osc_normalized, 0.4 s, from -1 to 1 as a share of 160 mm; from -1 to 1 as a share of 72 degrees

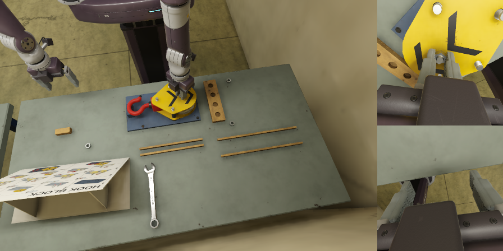R 274 -330 145, 0 0 -100, 0 -100 0, 94. L 362 121 98, 1 -1 -100, -76 -65 0, 18. Base. Camera 811 81 816, -39 6 -92, 16 99 0

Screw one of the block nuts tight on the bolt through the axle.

[0.000, 0.000, 0.000, 0.000, 0.000, 0.000, -1.00, 0.002, 0.001, -0.002, 0.013, -0.002, -0.666, 1.00, 0.000, 0.000, 0.000]
